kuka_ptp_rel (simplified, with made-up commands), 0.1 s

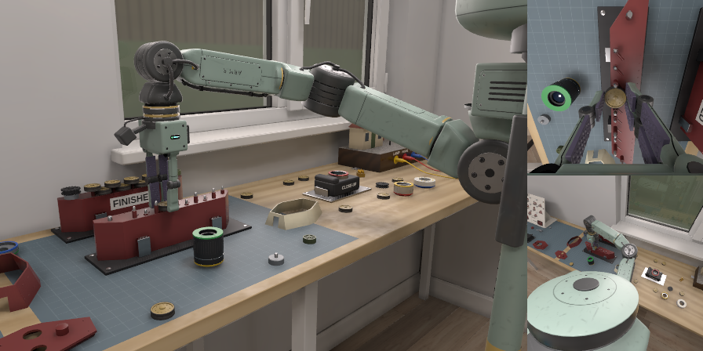R joints -17 110 -87 74 -72 97 -9, 559 487 877, 0 0 -100, 98 20 0, 31. Torso joints 525. Base. Camera -202 725 1113, 84 -49 -24, -51 -86 0

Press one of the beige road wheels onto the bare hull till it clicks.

PTP_REL {A1 0.03, A2 0.00, A3 0.02, A4 0.06, A5 0.00, A6 -0.01, A7 0.03}
GRIP(0.3)
